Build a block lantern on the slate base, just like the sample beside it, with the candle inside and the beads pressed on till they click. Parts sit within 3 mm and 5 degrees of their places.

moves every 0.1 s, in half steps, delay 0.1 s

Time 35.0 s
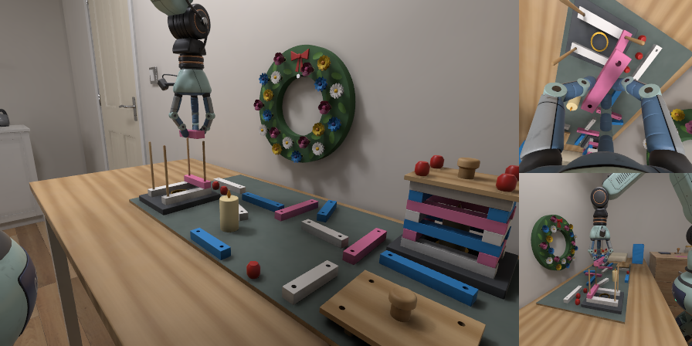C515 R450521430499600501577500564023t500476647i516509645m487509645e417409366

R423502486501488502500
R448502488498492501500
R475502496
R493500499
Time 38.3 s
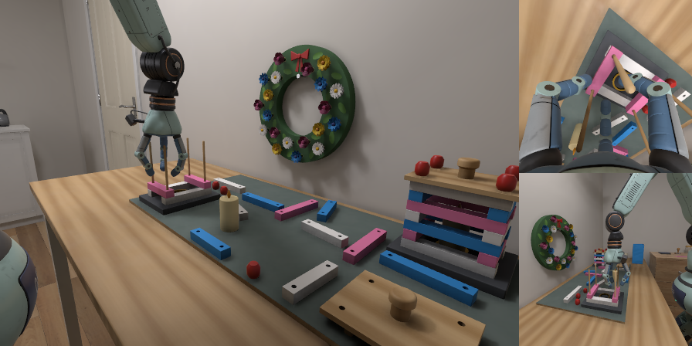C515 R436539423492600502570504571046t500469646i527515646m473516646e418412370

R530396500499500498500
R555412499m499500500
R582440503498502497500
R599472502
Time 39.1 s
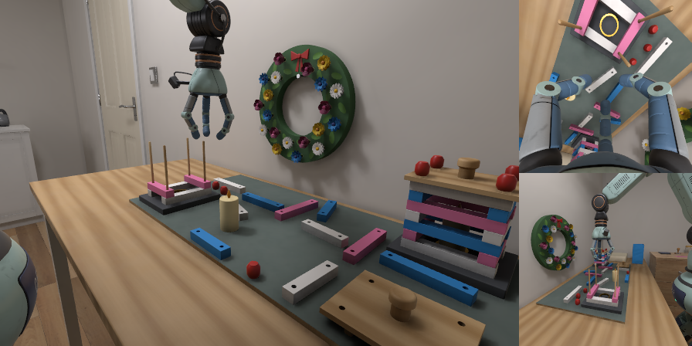C515 R471523424495600501571503570046t500469646i527516647m473516646e427414368

R604536502499500494500
R601544501
R592562501500500496500
R577578503500502496500
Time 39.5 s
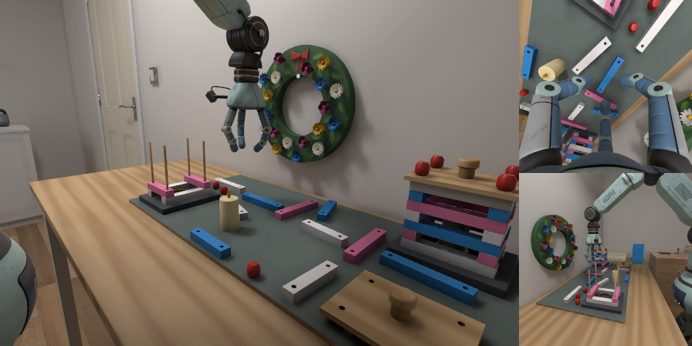C515 R493533424497600500571502570047t500469646i527516647m473516646e440425374

R552590503500502496500
R530594501500500496500
R512580500
R503558501501500497500
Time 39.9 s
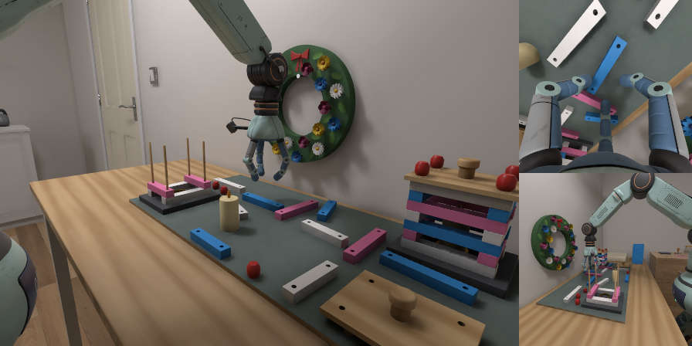C515 R501551424499600500571501570047t500469646i527516647m473516646e449437379

R498528501
R497510499
hold
R500500500
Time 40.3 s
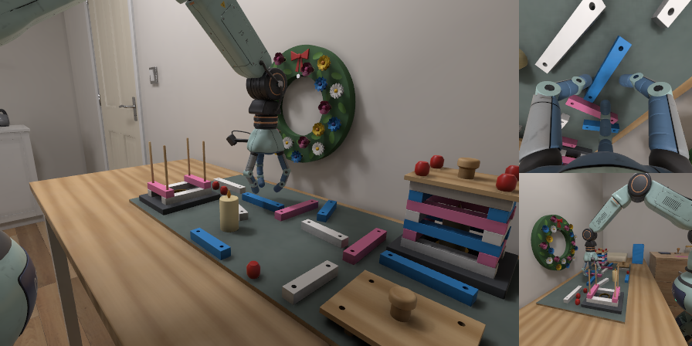C515 R501555424500600500572500570047t500469646i527516647m473516646e450438380

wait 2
R501528502
R501554502t500504500i496497500m504498500
R501550502
R501530502t500504500i496497500m504498500
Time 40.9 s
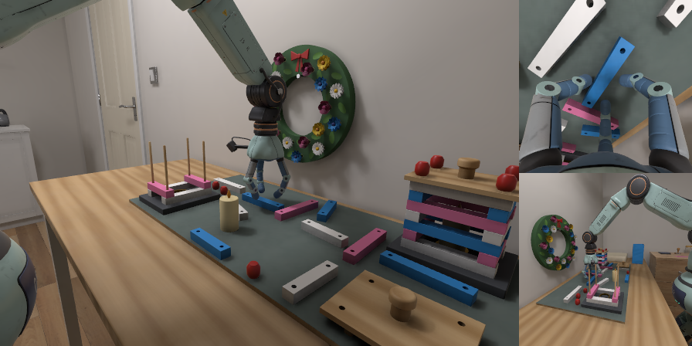C515 R501562424499600500572500570043t500471646i525515647m474515646e452443382

R500514500t500504500i496497500m504498500
Rt500504500i496498500m504498500
Rt500504500i496498500m504498500
Rt500504500i496498500m504497500
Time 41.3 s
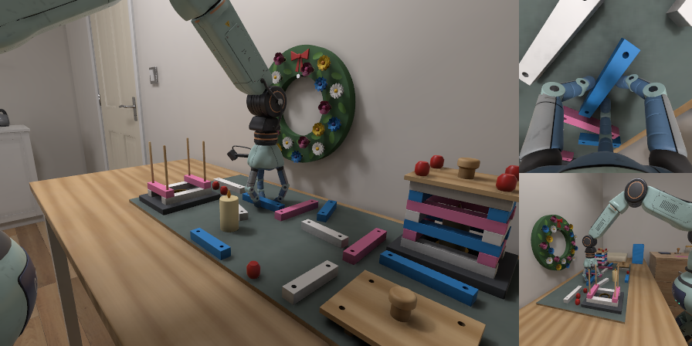C515 R501565424500600500572500570033t500476646i521512647m478513647e452444383

Rt500499500i500499500m504497500
Rm505497500
hold
Rm506496499
R498498501m506496499
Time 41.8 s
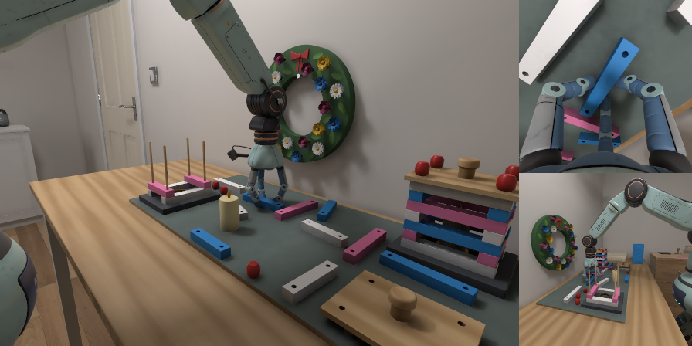C515 R501565424500600500572500570031t500474647i520511647m481511647e452444383

R498476501500494500500m506496499
R500450500500486500500t500502499i497499499m502499499
R499434498500476500500t500506498i493496497m504497497
R500430500500468500500t500508497i491495496m506496496
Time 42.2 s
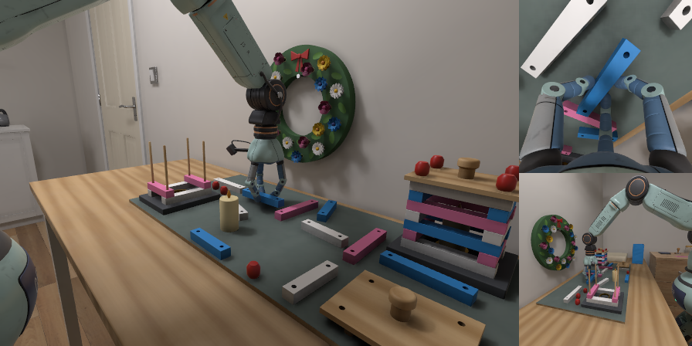C515 R501558424500600500566500575027t500474646i519511646m486509647e450438380

R498428501500464500500i494496498m505495497
R496428500500462500500t500508498i498497499
R489430501500462500500i500497500m502494498
R485432502500464500500t500507498i500496499
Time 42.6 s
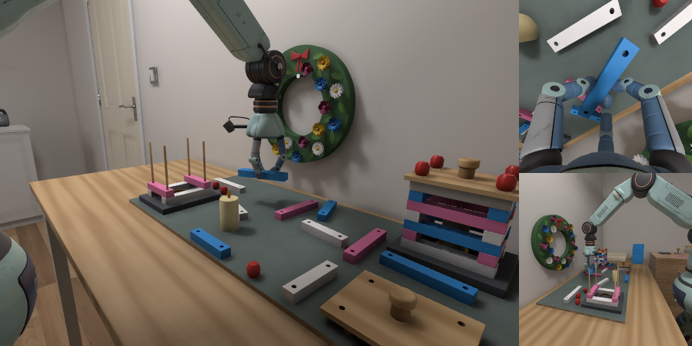C515 R500542424500600501543499590022t500475646i514510645m488509645e445430376

R476434502498464501500m501493498
R466438501498464501500
R458446503500464500500
R449452503500462500500i501496499
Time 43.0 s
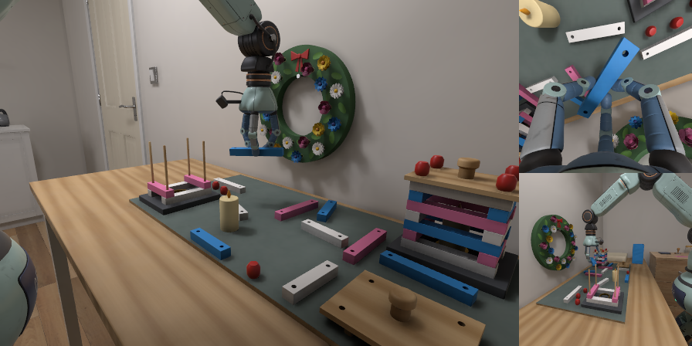C515 R494528425500600500517500599022t500475647i514509645m488508645e437422373

R443462504498462501500
R437470505499462503500
R432482506501464502500i501496500m500493499
R429488505500464500500
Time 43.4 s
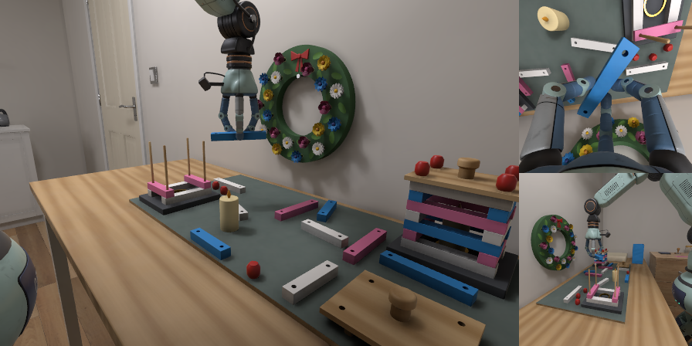C515 R481520426499600500488500599022t500475647i514509644m488508645e429415369

R429494505500464500500
R429500505499464503500
R429504503499462503500
R429506505500462500500
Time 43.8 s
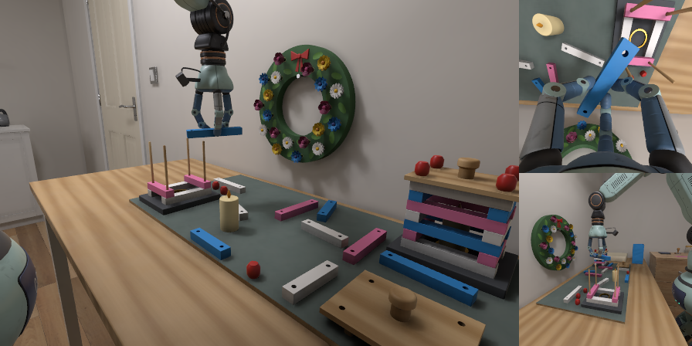C515 R466520427499600500461500592022t500475647i514509645m487508646e422411367

R428506506500462500500
R430506507501464502500
R440506504499470503500
R454504503498476501500
